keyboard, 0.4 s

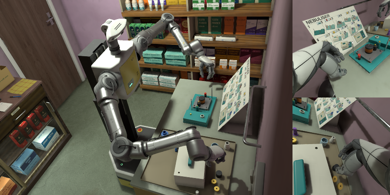R 149 1056 678, 0 100 1, 87 0 49, 36, tips 14 25 134, 25 77 135, 6 76 135, -11 43 71. L 238 1060 1373, -16 93 -34, -75 11 65, 32, tips 15 -27 134, 25 -74 136, 7 -75 135, -11 -43 71. Base. Camera 1168, -12 65 75, 98 18 0

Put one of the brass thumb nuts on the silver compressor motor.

R> a4 f42 s71 e8 L> x1
